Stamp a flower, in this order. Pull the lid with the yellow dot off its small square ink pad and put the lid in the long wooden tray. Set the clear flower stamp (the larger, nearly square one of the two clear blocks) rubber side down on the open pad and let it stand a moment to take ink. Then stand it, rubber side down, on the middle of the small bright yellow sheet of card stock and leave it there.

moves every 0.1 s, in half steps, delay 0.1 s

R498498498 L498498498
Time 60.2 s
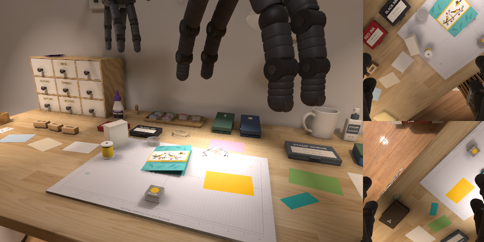C520 R516508306500600500453500588126t518426647i518574647m482574647r482426647e535471229 L465502395500600500547500412126t518574647i518426647m482426647r482574647e391415370

R500504502501502504500e502496498 L505508489500488500500t500496500i500504500m500504500r500496500
R501514508504508512500e505496491 L515522474500468500500t500493500i500508500m500508500r500492500
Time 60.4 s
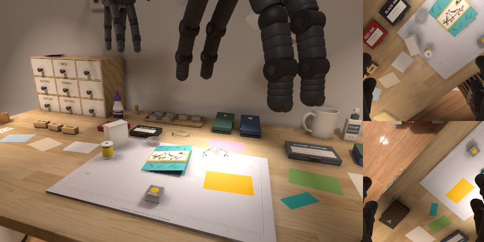C520 R516508306499600500453500588126t518426647i518574647m482574647r482426647e535471229 L465502395500600500548500412126t518574647i518426647m482426647r482574647e391415370

R504520512504512518500e505506489 L523536459500450500500t500490500i500510500m500510500r500490500
R504526512505514522500e503524490 L527546448500436500500t500489500i500510500m500510500r500490500
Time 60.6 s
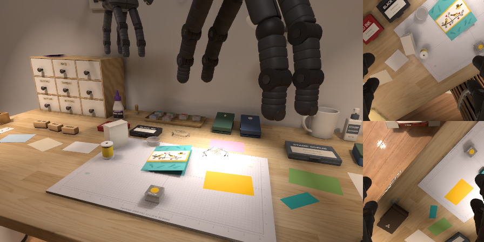C520 R516510307495600501456496590126t518426647i518574647m482574647r482426647e536470229 L467505391500600500560500420121t518569647i518432647m482432647r482568647e394414369

R502532516506516525500e501536492 L529550446500430500500t500491500i500510500m500510500r500490500e544500500
R502536518506516527500 L530552443500430498500t500493500i500511500m500511500r500489500e534522515
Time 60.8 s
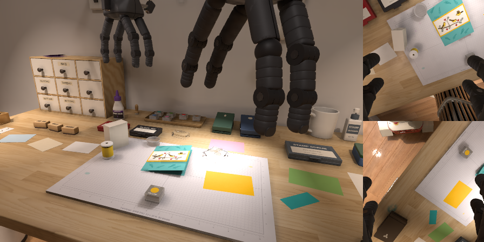C520 R517513308486599503461492592126t518426647i518574647m482574647r482426647e536472228 L470511386499600500578501437108t518562647i518438647m482438647r482562647e399412368

R505538520506518529500 L530554443500428498500t500495500i500511500m500511500r500489500e531534522
R503538520504518530500 L531552445500428498500t500495500i500511500m500511500r500489500e537530517
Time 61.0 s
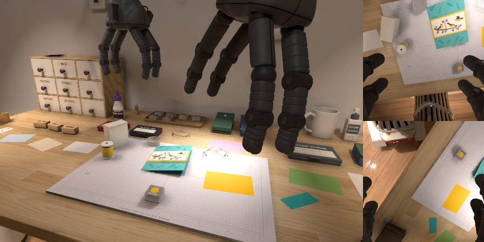C520 R517517311476597506468486594126t518426647i518574647m482574647r482426647e536476227 L473516380500600500591500458097t518557647i518444647m482444647r482556647e403414369

R504540518504518532500 L532552441500426500500t500494500i500511500m500511500r500489500e546528512
R505538520504516532500 L532550443500428500500t500493500i500511500m500511500r500489500e546532512
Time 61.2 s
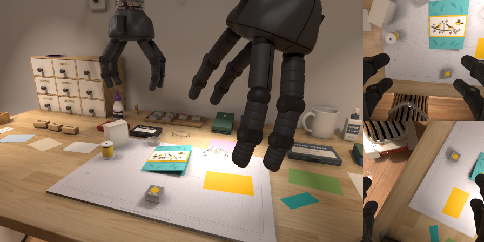C520 R517522313466594509477482596126t518426647i518574647m482574647r482426647e535481227 L477522374500600500599500484088t518554647i518451647m482451647r482549647e407417371

R505538520502516530500 L529552444500430500500t500492500i500512500m500512500r500488500e542538514
R501540520500516532500 L530554441500428498500t500491500i500510500m500510500r500490500e545546516
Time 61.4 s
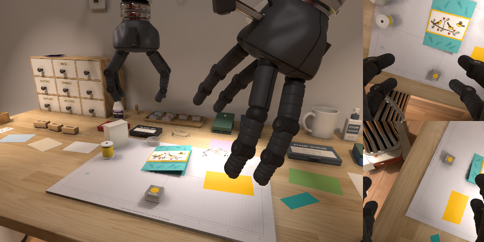C520 R517527316454588513487478597126t518426647i518574647m482574647r482426647e533487227 L481530367499600500599501516074t518549647i518459647m482459647r482541647e415423373

R502538518500516530500 L530552443500428498500t500491500i500505500m500505500r500495500e553536505
R502538516498516529500 L530552443500428498500t500491500i500504500m500504500r500496500e558530498
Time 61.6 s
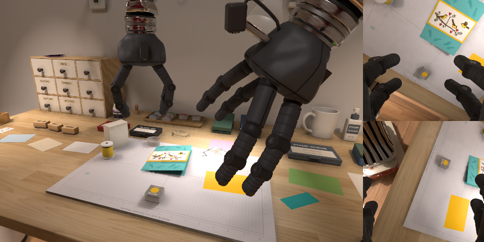C520 R517530317447583516493477597126t518426647i518574647m482574647r482426647e532489228 L484534362500600500594500535065t518545647i518463647m482463647r482537647e417425373

R502534516498514527500 L530550443500428498500t500491500e560534496
R502530516500510526500 L530550443500428498500t500495500e556542498
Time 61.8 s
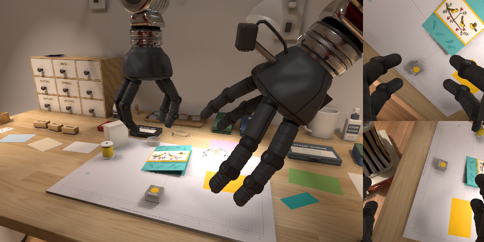C520 R518534319439577518501478598126t518426647i518574647m482574647r482426647e530493230 L487540356500600500581500558059t518539647i518465647m482465647r482535647e424428373

R500528514499508522500 L529550448500432500500t500499499i500503499m500503499r500497499e556540494
R502526512499510520500 L527546450500436500500t500498500i500501500m500501500r500499500e553544493
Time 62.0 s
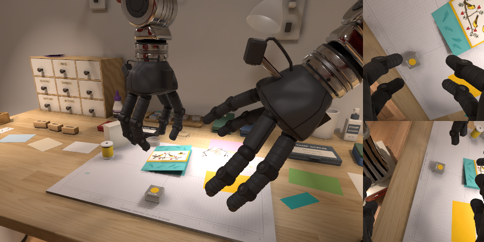C520 R518537321433571520506479597126t518426647i518574647m482574647r482426647e528495232 L490546351500600500564500577054t518535647i518466647m482466647r482534647e430432373

R501522510499508518500 L524538456500444498500e545532490
R501518508498506516500 L517530465500454498500t500498500i500499500m500499500r500501500e537524489
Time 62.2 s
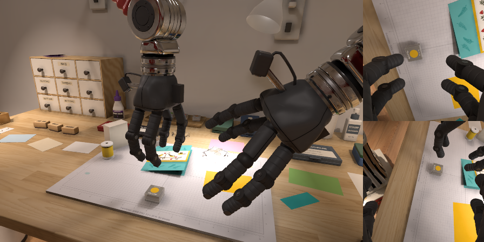C520 R518540322428566522511480597126t518426647i518574647m482574647r482426647e526496235 L493551346499600500545500589052t518535647i518467646m482467646r482533646e436436372

R499510506497504510500 L509518477500470498500e525512490
L503506490e511504494
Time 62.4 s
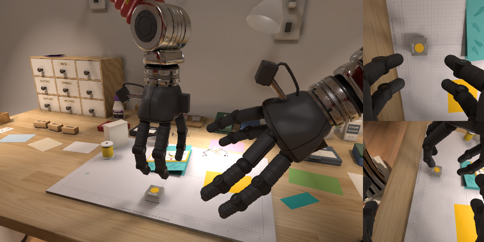C520 R518542323425562523514481597126t518426647i518574647m482574647r482426647e523496238 L495554342500600500532500595052t518534647i518466647m482466647r482534647e440439370

L500500498
hold
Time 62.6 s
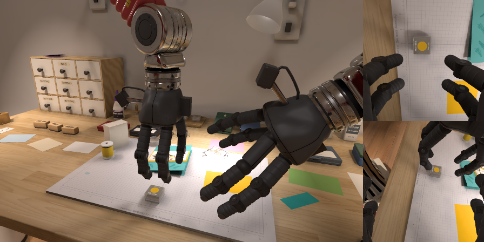C520 R518542323424562523514482597126t518426647i518574647m482574647r482426647e522496239 L496554342500600500529500596052t518534646i518466646m482466646r482534646e442439370

hold
hold
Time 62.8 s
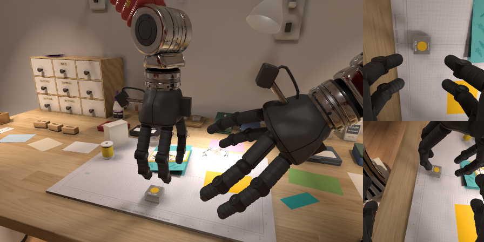C520 R518542323425562523514482597126t518426647i518574647m482574647r482426647e523496239 L496554342500600500529500596052t518534646i518466646m482466646r482534646e442439370

L498496498
R498494498 L498494498
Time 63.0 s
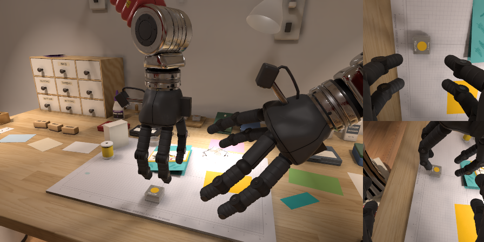C520 R518542323425562523514482597126t518426647i518574647m482574647r482426647e523496239 L496554342500600500529500596052t518534646i518466646m482466646r482534646e442439370

L498494500
hold
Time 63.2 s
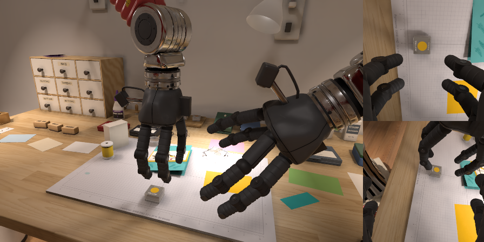C520 R518542323425562523514482597126t518426647i518574647m482574647r482426647e523496239 L496554342500600500529500596052t518534646i518466646m482466646r482534646e442439370

hold
L498496498
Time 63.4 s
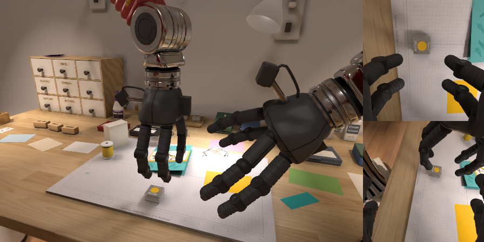C520 R518542323425562523514482597126t518426647i518574647m482574647r482426647e523496239 L495554342500600500529500596052t518534646i518466646m482466646r482534646e441439370

R498496498
hold
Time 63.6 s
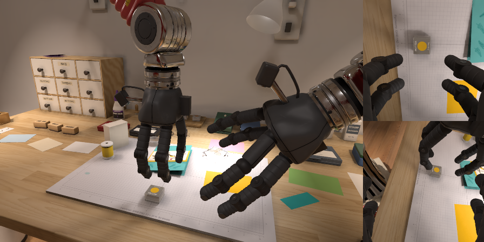C520 R518542323425562523514482597126t518426647i518574647m482574647r482426647e523496239 L495554342500600500529500596052t518534646i518466646m482466646r482534646e441439370

R498496500e505510495 Le496506503
Re507514493 L498496500
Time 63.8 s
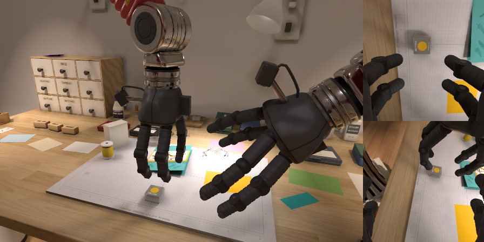C520 R518542323425562523514482597126t518426647i518574647m482574647r482426647e523496238 L495554342500600500529500596052t518534646i518466646m482466646r482534646e441439370

Re509518493 Le492508503
Re509516493 Le492508503
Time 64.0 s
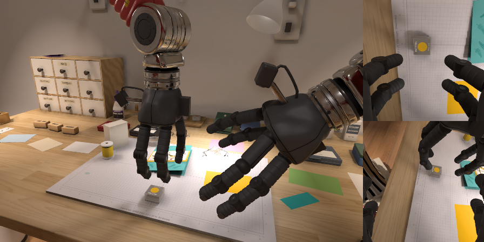C520 R518542324425562523514482597126t518426647i518574647m482574647r482426647e524499238 L495554342501600500529500596052t518534646i518466646m482466646r482534646e440440370

Re511520492 Le492512503
Re513522492 Le492512503
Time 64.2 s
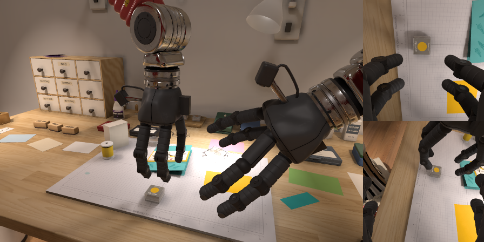C520 R518542323425562523514482597126t518426647i518574647m482574647r482426647e525500237 L495554342500600500529500596052t518534646i518466646m482466646r482534646e440441370

Re513526492 L500496498e490514503
R500494498e513528492 Le488516504
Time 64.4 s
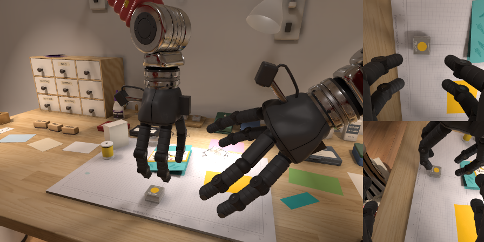C520 R518542323425562523514482597126t518426647i518574647m482574647r482426647e527503236 L495554342501600500529500596052t518534646i518466646m482466646r482534646e438443371

Re515530492 Le488518504
Re515530492 Le486520504
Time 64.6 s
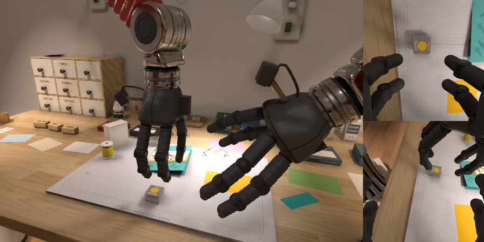C520 R518542323425562523514482597126t518426647i518574647m482574647r482426647e528505236 L495554342501600500529500596052t518534646i518466646m482466646r482534646e438444371

Re515532494 L498496500e487522506
Re516532496 Le486522504
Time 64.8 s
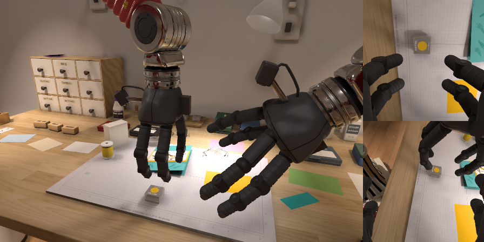C520 R518541323425562523514482597126t518426647i518574647m482574647r482426647e530510235 L495554342501600500529500596052t518534646i518466646m482466646r482534646e435447372

Re518534496 Le486524504
Re518534496 Le484526504
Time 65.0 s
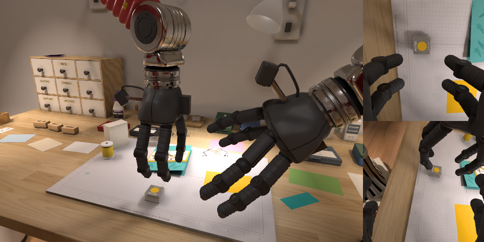C520 R518541323425562523514482597126t518426647i518574647m482574647r482426647e532513234 L495554342501600500529500596052t518534646i518466646m482466646r482534646e434449372

Re518534498 Le485528506
Re516534500 Le486528504
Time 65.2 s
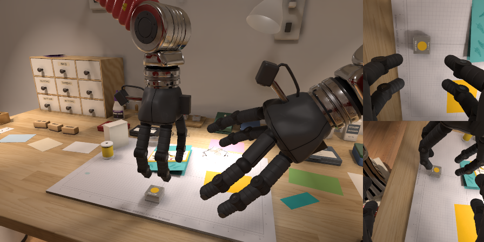C520 R518541323425562523514482597126t518426647i518574647m482574647r482426647e534517234 L495554342501600500529500596052t518534646i518466646m482466646r482534646e432452373

R498496498e516532500 Le486528504
Re516532500 Le488528504
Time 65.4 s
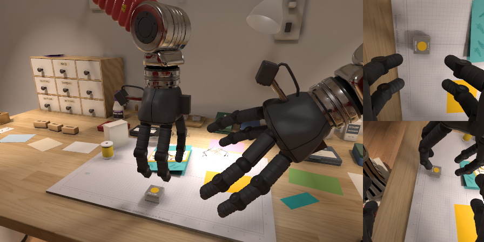C520 R518541323425562523514482597126t518426647i518574647m482574647r482426647e536520234 L495554342501600500529500596052t518534646i518466646m482466646r482534646e430455373

Re516530502 Le488528504
Re516532502 Le488530504
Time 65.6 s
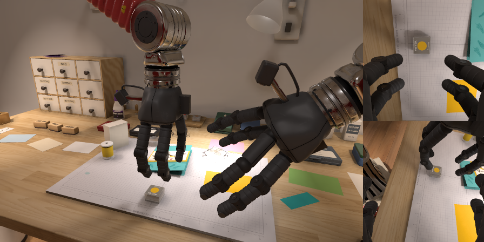C520 R518541323425562523514482597126t518426647i518574647m482574647r482426647e536522234 L495553342501600500529500596052t518534646i518466646m482466646r482534646e429456374

Re517532504 Le488532504
Re517532504 Le488534504
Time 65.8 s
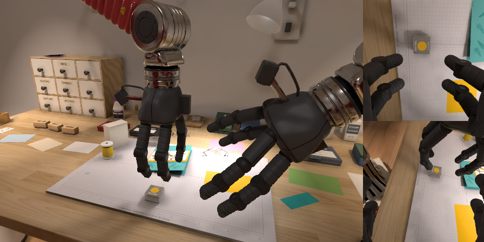C520 R518541323425562523514482597126t518426647i518574647m482574647r482426647e538525234 L495554342501600500529500596052t518534646i518466646m482466646r482534646e428459374

R498496500e515530506 Le490532503
Re515530506 Le490532503
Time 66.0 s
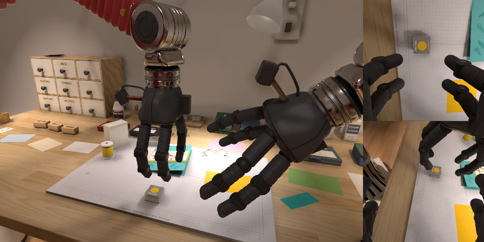C520 R518541323425562523514482597126t518426647i518574647m482574647r482426647e540528235 L495554342501600500529500596052t518534646i518466646m482466646r482534646e427463374

Re515532506 Le493534505
Re515530506 Le493534505
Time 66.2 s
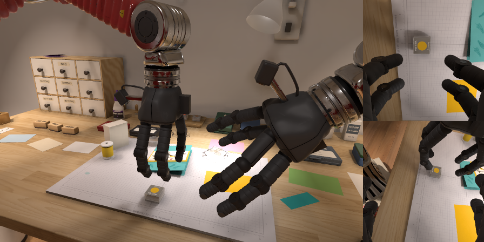C520 R518541323425562523514482597126t518426647i518574647m482574647r482426647e542531235 L495553342501600500529500596052t518534646i518466646m482466646r482534646e425466375

Re515526506 L498498498e494532503
R498498498e513524506 Le496528503
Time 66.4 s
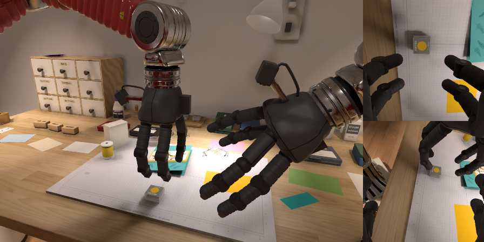C520 R518541323425562523514482597126t518426647i518574647m482574647r482426647e543534236 L495553342501600500529500596052t518534646i518466646m482466646r482534646e424470375

Re511522505 Le496526503
Re509518505 L500498500e498522502
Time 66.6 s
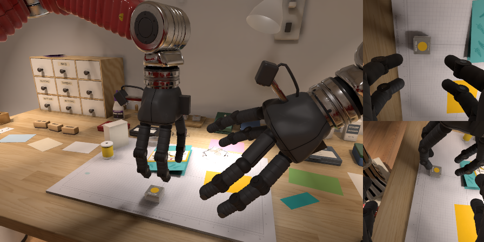C520 R518541323425562523514482597126t518426647i518574647m482574647r482426647e545537237 L495554342501600500529500596052t518534646i518466646m482466646r482534646e423473376

Re507516505 Le500520502
Re506512503 Le500516502
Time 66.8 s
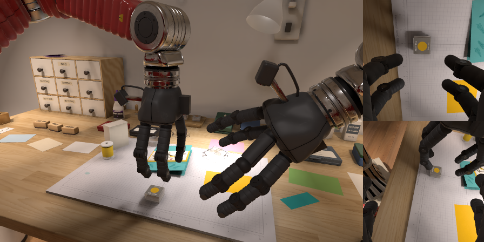C520 R518541323425562523514482597126t518426647i518574647m482574647r482426647e546539237 L495554342501600500529500596052t518534646i518466646m482466646r482534646e423475376

R498500500
Re504510501 Le502510500
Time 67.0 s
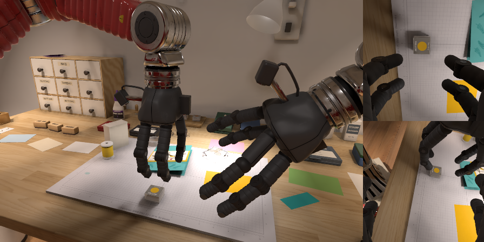C520 R518542323425562523514482597126t518426647i518574647m482574647r482426647e547540238 L495554342500600500529500596052t518534646i518466646m482466646r482534646e422477376

L500500498
hold
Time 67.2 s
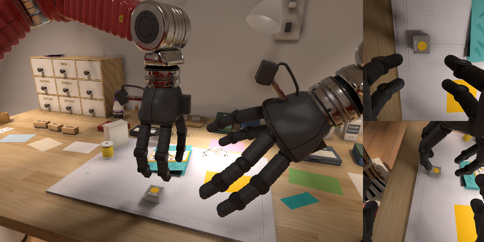C520 R518542323425562523514482597126t518426647i518574647m482574647r482426647e547540238 L495554342501600500529500596052t518534646i518466646m482466646r482534646e422477376

L498498500
hold
